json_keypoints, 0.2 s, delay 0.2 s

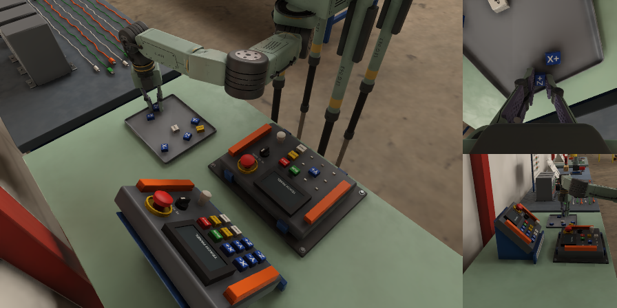R 638 -229 26, 0 0 -100, 86 -51 0, 19. Base. Camera 962 545 716, -41 -49 -77, -74 67 -3
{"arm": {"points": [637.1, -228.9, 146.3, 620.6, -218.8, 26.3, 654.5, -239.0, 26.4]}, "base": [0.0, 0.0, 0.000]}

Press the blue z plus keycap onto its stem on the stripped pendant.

{"arm": {"points": [635.7, -217.6, 203.7, 627.4, -213.0, 83.6, 645.2, -222.2, 83.7]}, "base": [0.0, -0.1, 0.000]}
